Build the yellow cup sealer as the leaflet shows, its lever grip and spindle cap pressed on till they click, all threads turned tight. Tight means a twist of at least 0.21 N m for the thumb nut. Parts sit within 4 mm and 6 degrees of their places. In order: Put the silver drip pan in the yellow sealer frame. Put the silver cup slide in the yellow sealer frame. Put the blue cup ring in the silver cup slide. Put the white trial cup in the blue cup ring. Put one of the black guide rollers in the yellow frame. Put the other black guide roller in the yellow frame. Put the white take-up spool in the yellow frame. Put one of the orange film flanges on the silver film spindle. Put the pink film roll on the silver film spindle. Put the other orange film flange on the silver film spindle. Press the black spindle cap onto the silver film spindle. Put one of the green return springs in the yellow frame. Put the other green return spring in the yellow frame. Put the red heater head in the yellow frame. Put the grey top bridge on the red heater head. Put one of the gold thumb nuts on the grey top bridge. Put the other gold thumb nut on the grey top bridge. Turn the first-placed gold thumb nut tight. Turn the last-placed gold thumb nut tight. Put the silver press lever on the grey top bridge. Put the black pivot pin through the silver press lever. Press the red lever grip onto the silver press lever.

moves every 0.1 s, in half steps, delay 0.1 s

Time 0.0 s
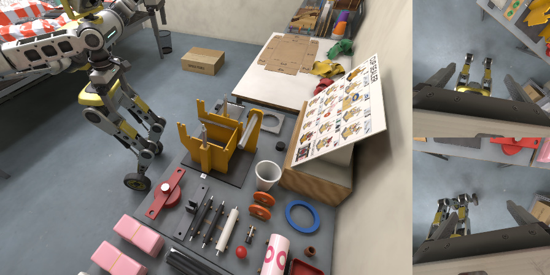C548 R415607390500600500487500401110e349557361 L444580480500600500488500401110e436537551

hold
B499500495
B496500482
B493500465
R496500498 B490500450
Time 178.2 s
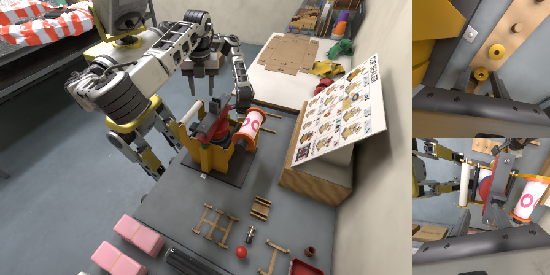C548 R488602388500600500599500513044e452560327 L532684423500600500508500600044e522606491

R482508503500404500500
R480510503500404500500e502522492
R476514501500404500500e492502490
R474518503500404502500e492504488
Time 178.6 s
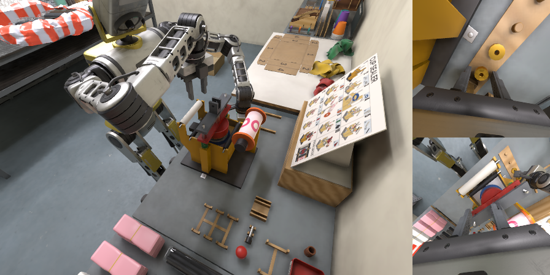C548 R484604389500600500567500574044e452564325 L532684423500600500508500600044e522606491

R468520503500406502500e498518490
R464524504500406500500e499530488
R458528502500404500500e497532486
R452532504500404500500e497536486
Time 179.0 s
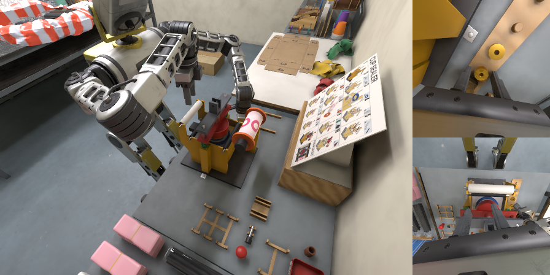C548 R476609389500600500503500600044e452569323 L532684423500600500508500600044e522606491

R448534504502408500500e496536488
R448532504502414500500
R452530504500424500500
R460528504500438500500
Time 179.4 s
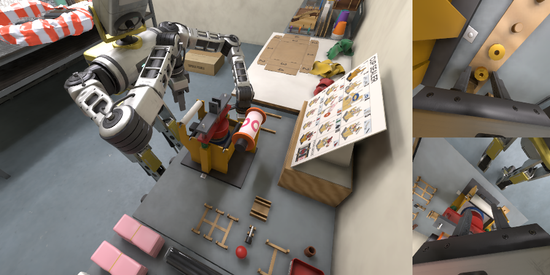C548 R465616390500600500443500582044e451576321 L532684423500600500508500600044e522606491

R468522503500454500500
R474516503500468500500
R484510503500480502500
hold
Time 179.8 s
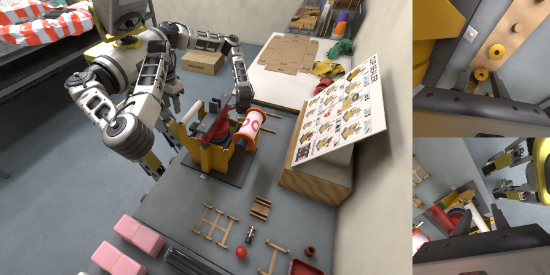C548 R460620391500600501423500564044e451580320 L532684423500600500508500600044e522606491

hold
R500500500
hold
L500500500500500500493
hold
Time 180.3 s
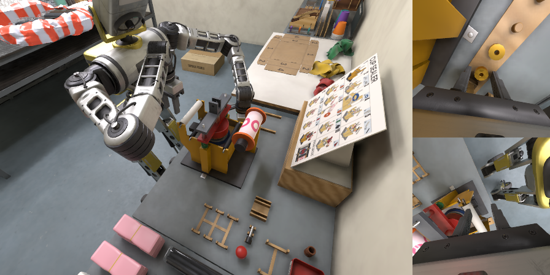C548 R460620391499600501423499564044e451580320 L532684423500600500508500600039e522606491

L500500500500500500493
hold
L500500500500500500493
hold
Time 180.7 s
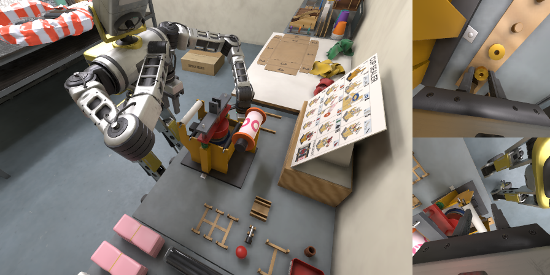C548 R460620391499600501423499564044e451580320 L532684423500600500508500600028e522606491

L500500500500500500493
hold
hold
hold
L500474500500502500500
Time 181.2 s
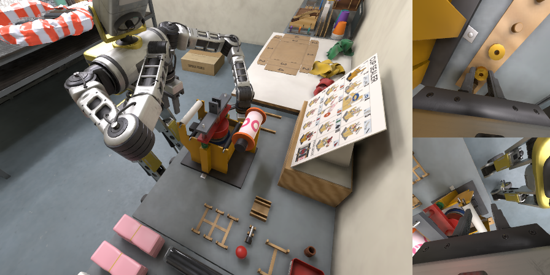C548 R460620391500600501423499564044e451580320 L532684423500600500508500600027e522606491

L500442500500504500500
L502414498500506500500e508456510
L500398496502508500500
L498390490502508500500
